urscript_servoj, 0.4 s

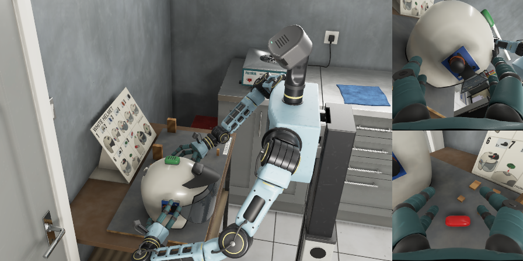R joints 36 68 -84 98 -120 -18 -91, 490 -216 89, 70 61 -37, 65 -76 0, 72, tips 19 -44 131, 19 44 131, -19 44 131, -19 -44 131. L joints 18 30 -15 57 -58 95 -147, 448 185 140, -1 -100 0, -62 0 78, 112, tips 19 66 131, 19 -66 131, -19 -66 131, -19 66 131. Torso joints 832. Base. Camera 99 1280 1189, 18 -84 -52, -98 -21 1
servoj([0.6209, 1.1834, -1.4681, 1.7187, -2.0989, -0.3124, -1.5897]) # right
rq_move(91) # right
set_thumb([0.019, -0.044, 0.131]) # right
set_index([0.019, 0.044, 0.131]) # right
set_middle([-0.019, 0.044, 0.131]) # right
set_ring([-0.019, -0.044, 0.131]) # right
servoj([0.3078, 0.5195, -0.2640, 0.9901, -1.0041, 1.6608, -2.5673]) # left
rq_move(0) # left
set_thumb([0.019, 0.066, 0.131]) # left
set_index([0.019, -0.066, 0.131]) # left
set_middle([-0.019, -0.066, 0.131]) # left
set_ring([-0.019, 0.066, 0.131]) # left
set_torso([0.832])
set_base([0.000, 0.000, 0.0000])

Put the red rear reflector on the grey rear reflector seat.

servoj([0.6158, 1.1599, -1.4829, 1.6795, -2.1162, -0.3363, -1.5792]) # right
rq_move(89) # right
set_thumb([0.019, 0.065, 0.132]) # left
set_base([0.000, 0.000, 0.0005])
